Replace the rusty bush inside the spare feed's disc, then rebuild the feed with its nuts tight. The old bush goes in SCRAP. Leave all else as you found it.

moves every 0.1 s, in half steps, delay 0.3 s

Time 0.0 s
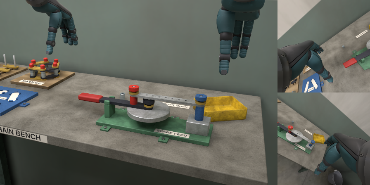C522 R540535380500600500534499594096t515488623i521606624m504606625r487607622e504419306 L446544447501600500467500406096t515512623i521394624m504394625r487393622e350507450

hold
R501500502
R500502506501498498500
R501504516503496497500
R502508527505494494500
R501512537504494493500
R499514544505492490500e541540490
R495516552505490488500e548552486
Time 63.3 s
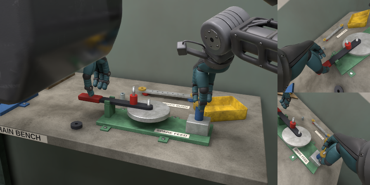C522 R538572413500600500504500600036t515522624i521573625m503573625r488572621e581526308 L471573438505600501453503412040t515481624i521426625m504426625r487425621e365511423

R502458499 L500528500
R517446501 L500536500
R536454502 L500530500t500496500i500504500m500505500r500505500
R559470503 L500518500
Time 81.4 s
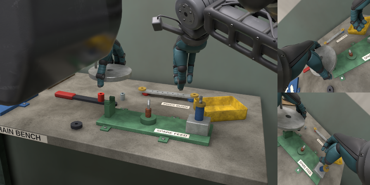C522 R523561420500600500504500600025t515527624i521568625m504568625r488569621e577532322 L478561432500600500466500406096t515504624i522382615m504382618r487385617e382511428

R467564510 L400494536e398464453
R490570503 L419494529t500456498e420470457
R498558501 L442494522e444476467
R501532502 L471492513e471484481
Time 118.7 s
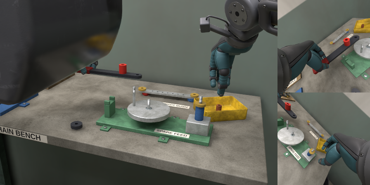C522 R547560410500600500504500600037t515521625i521573625m504574625r488573621e587515304 L463561450511599497449503414020t517472625i520436626m504438625r488441621e355503420

L505516494
L502506499
hold
hold
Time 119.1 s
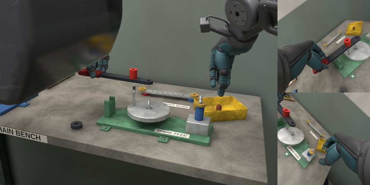C522 R547560410500600500504500600037t515521625i521573625m504574625r488573621e587515304 L471561440510599497446503416020t515472625i520436626m504438625r487440622e361505423

hold
hold
L499502502502500499500
L499504504
L499506504
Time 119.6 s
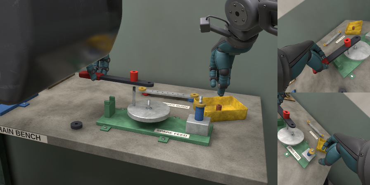C522 R547560410500600500504500600037t515521625i521573625m504574625r488573621e587515304 L471562440510599497446503416020t515472625i520436626m504438625r487440622e361506423

L499504504
L501504502501500498500
hold
L500500500
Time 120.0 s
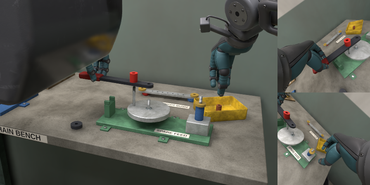C522 R547560410500600500504500600037t515521625i521573625m504574625r488573621e587515304 L471563441510599498446504416020t515472625i520436626m504438625r487440622e361506423

L501498502500500500500
hold
hold
hold
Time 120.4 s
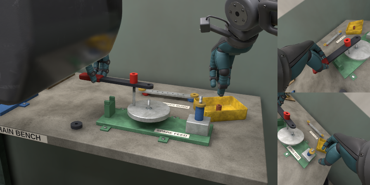C522 R547560410500600500504500600037t515521625i521573625m504574625r488573621e587515304 L471564441511599499446505416020t515472625i520436626m504438625r487440622e361506423

hold
L500500500500500500500
L500504500
L502506499
L500504500t503450472i499533483r501508497
L499502502
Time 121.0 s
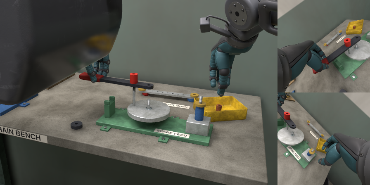C522 R547560410500600500504500600037t515521625i521573625m504574625r488573621e587515304 L471564441510599499446504416020t515472625i520436626m504438625r487440622e361506423

L499502502
L500502500
hold
L500500500
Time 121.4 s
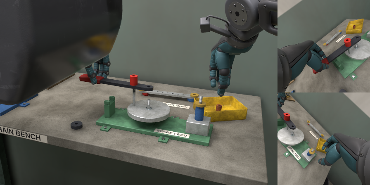C522 R547560410500600500504500600037t515521625i521573625m504574625r488573621e587515304 L471565441510599499446504416020t515472625i521436626m504438625r487440622e361507422

hold
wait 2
L499508496499498502500
L498516494499494502500
L498524492499492502500
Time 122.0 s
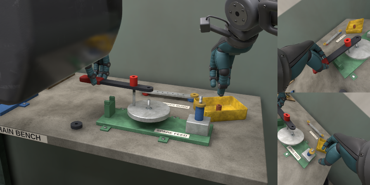C522 R547560410500600500504500600037t515521625i521573625m504574625r488573621e587515304 L471566441510599499447504416020t515472625i521436626m504438625r487440622e361507422

L496522493498492501500
L497512497
L499504498
L500500500500500500500
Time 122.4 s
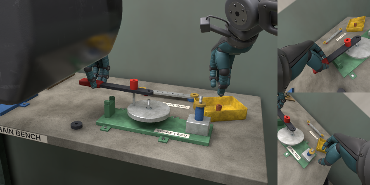C522 R547560410500600500504500600037t515521625i521573625m504574625r488573621e587515304 L471568440509600498449503414020t515472625i521436626m504438625r487440622e363509422

hold
hold
L499500498
L499502496502498499500
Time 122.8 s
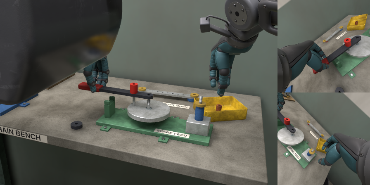C522 R547560410500600500504500600037t515521625i521573625m504574625r488573621e587515304 L471571440509600498451503413020t515472625i521436626m504438625r487440622e363510422

L499506496
L499506498
L500506500
L500504500
L500506500
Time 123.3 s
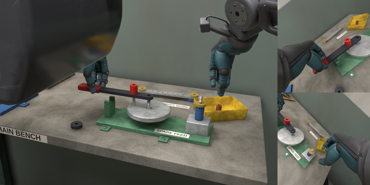C522 R547560410500600500504500600037t515521625i521573625m504574625r488573621e587515304 L471572439509600499452503412020t515472625i521436626m504438625r487440622e363511422

L500506500
hold
hold
hold
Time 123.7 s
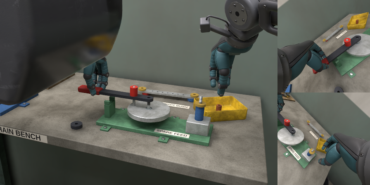C522 R547560410500600500504500600037t515521625i521573625m504574625r488573621e587515304 L471573439509600499452503412020t515472625i521436626m504438625r487440622e363512422

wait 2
L500500500
L500504500499500498500
L500506500
L499506498
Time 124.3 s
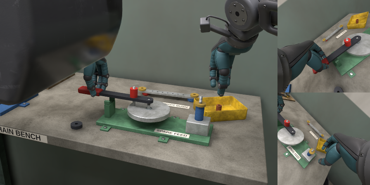C522 R547560410500600500504500600037t515521625i521573625m504574625r488573621e587515304 L471574439508600499452503412020t515472625i521436626m504438625r487440622e363512421

L499506498t502450472i498534482m501515493
L500508500500500500500
L500510500
L500510500e505498503
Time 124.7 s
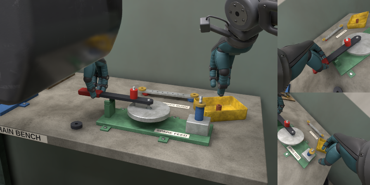C522 R547560410500600500504500600037t515521625i521573625m504574625r488573621e587515304 L471575439509600499453503412020t515472625i521436626m504438625r487441622e363512421

L499510498501500502500
L500508500
L500508500
hold
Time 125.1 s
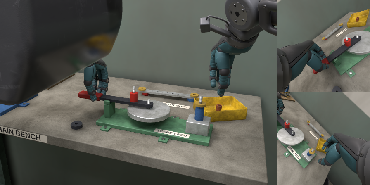C522 R547560410500600500504500600037t515521625i521573625m504574625r488573621e587515304 L471577439509600499453503412020t515472625i521436626m505438625r487440622e364513421

hold
hold
hold
hold
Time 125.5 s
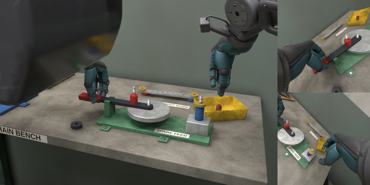C522 R547560410500600500504500600037t515521625i521573625m504574625r488573621e587515304 L471579439508600500453503412020t515472625i521436626m505438625r487440622e365514421

hold
L500500500t499472490i499518493m500508497r501504499
Lt499500500i500501500m500501500r500501500
Lt500502500i500498500m500498500r500498500
Lt500503499i500496500m500496500r500495500
L499500498t500508499i500490500m500489500r500487500
Lt500509499i500488499m500488499r500488500
Lt500504500i500494500m499493500r500491500
Lt500499500i500499500
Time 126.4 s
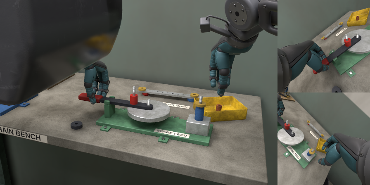C522 R547560410500600500504500600037t515521625i521573625m504574625r488573621e587515304 L471579439508600499453503412026t516476625i521434626m505436626r487438622e365514421

Li500502500
hold
hold
R485502505 L498478499
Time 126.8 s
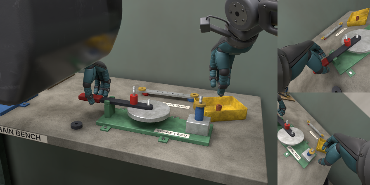C522 R547560410500600500504500600037t515521625i521573625m504574625r488573621e587515304 L471579439508600499453503412041t516481624i521425625m504426626r487426622e364513421

R470506511 L496458493t499501500i500499500m500499500r500499500
R455512518 L482454476501506504500
R455518518 L467470454500512508500
R467524510 L454490430501518510500e462482486
R482528503 L449508421501520510500e461490481
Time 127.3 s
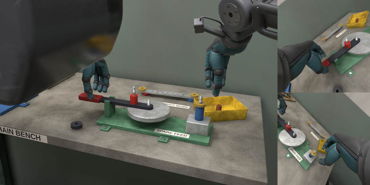C522 R543560411500600500504500600037t515521625i521573625m504574625r488573621e586518306 L470574438508600500453503412041t515481624i521425625m504425626r487425622e364512422

R496520501 L460534437500516508500e471504481
L475556459499508504500e487518483
L488562483
L496554495
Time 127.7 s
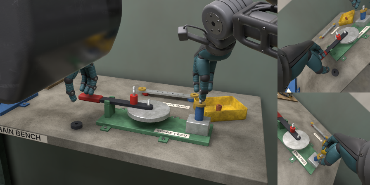C522 R538564413500600500504500600037t515521625i521573625m504574625r488573621e583524310 L462572427502600500444501417042t515482624i521425625m504425626r487425622e357509419

L499534498
hold
R500500500
hold
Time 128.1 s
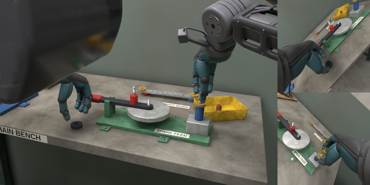C522 R538566413500600500504500600037t515521625i521573625m504574625r488573621e582525310 L459584421500600500441500419042t515482624i521425625m504425626r487425622e355513416

hold
R499512498 L501500502
R499526498
R499532498
R500528500
R500518500
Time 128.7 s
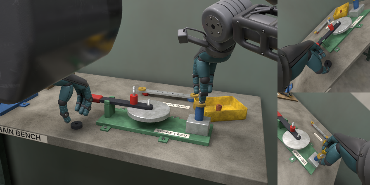C522 R538566413500600500504500600037t515521625i521573625m504574625r488573621e582525310 L459584421500600500441500419042t515482624i521425625m504425626r487425622e355514416

hold
hold
Rt500508500i500494500m500494500r500495500
Rt500512500i500488500m500488500r500489500
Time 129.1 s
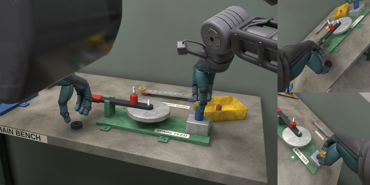C522 R538572413500600500504500600037t515521625i521573625m504574625r488573621e581526309 L459585421500600500441500419042t515482624i521425625m504425626r487425622e355514416

Rt500506500i500491500m500491500r500492500
Rt501506498i500497499m500498499r500494500
Rt501511496i499497498m501499498r500497500
Rt502518495i499493498m501497498
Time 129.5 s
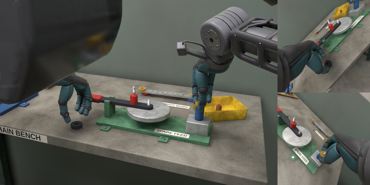C522 R538572413500600500504500600021t515529625i521565626m504566626r488566621e581526309 L459585421500600500441500419042t515482624i521425625m504425626r487425622e355514416

Rt501515496i500492498m501495498
Rt500508498i500494498m500496498
hold
hold
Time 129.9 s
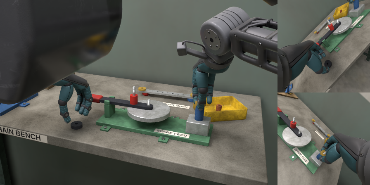C522 R538572413500600500504500600018t516533623i521565625m504567625r488562621e581526309 L459585421500600500441500419042t515482624i521425625m504425626r487425622e355514416

Rm500496499
hold
R500490500
R500472500
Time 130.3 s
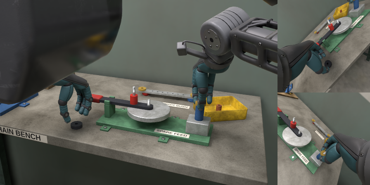C522 R538572413500600500504500600019t515532624i521565625m504566624r488562621e581526309 L459585421500600500441500419042t515482624i521425625m504425626r487425622e355514416

R500452500
R498444501
R483450507
R461470516
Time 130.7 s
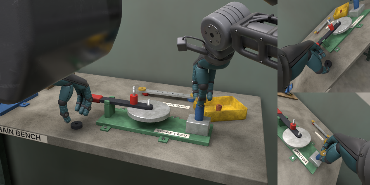C522 R538568413500600500504500600019t515532624i521565625m504566625r488562621e582526309 L459585421500600500441500419042t515482624i521425625m504425626r487425622e355514416

R430488525
R409498532
R398502537
R396504538
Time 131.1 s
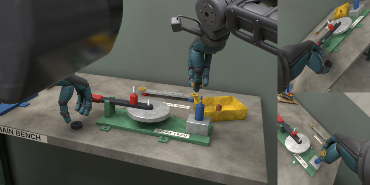C522 R533560415500600500504500600019t515532624i521565625m504566625r488562621e582526313 L459585421500600500441500419042t515482624i521425625m504425626r487425622e355514416

R410514533t499508498i500495499
R434532524
R464548513e476518511
R487554504e491510492
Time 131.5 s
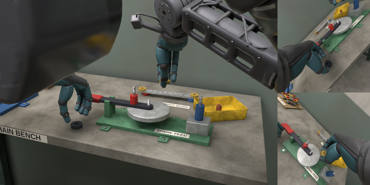C522 R513561422500600500504500600019t515532624i521565625m504566625r488562621e570537329 L459585421500600500441500419042t515482624i521425625m504425626r487425622e355514416

R498542501
R499522498
hold
hold
